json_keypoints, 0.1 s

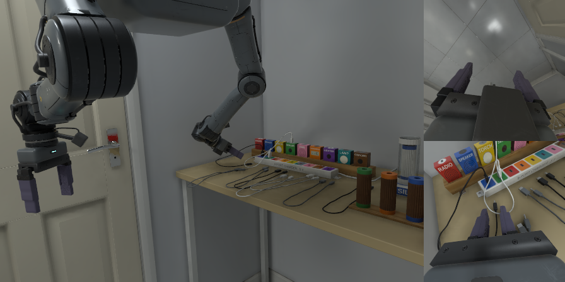R 301 -596 56, -38 -72 -58, -88 47 -1, 27. L 160 241 143, 0 0 -100, 50 -87 0, 94. Base. Camera -570 451 375, 69 -70 -18, -72 -70 -6
{"right": {"points": [346.5, -509.5, 125.7, 321.4, -607.1, 56.5, 280.2, -585.0, 56.2]}, "left": {"points": [160.6, 241.7, 262.8, 188.7, 192.1, 142.8, 131.7, 290.8, 142.8]}, "base": [0.0, 0.0, 0.000]}

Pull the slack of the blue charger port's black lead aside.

{"right": {"points": [347.3, -509.1, 109.4, 322.6, -606.8, 40.2, 281.2, -585.2, 40.3]}, "left": {"points": [160.7, 241.4, 262.7, 188.8, 191.7, 142.7, 131.7, 290.4, 142.7]}}
